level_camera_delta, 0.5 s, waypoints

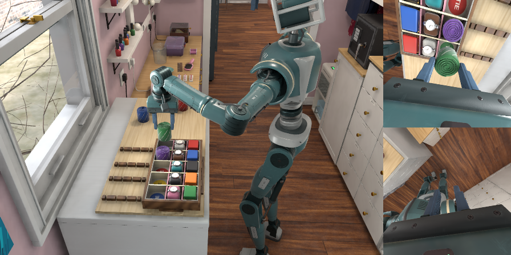R 313 418 1686, -1 100 0, 47 0 88, 30. L -107 700 1039, 0 100 1, -100 0 5, 53. Base. Camera 843, 0 56 83, 100 0 0

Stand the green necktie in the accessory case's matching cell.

R500500500 L500549501500500500496 B500500500
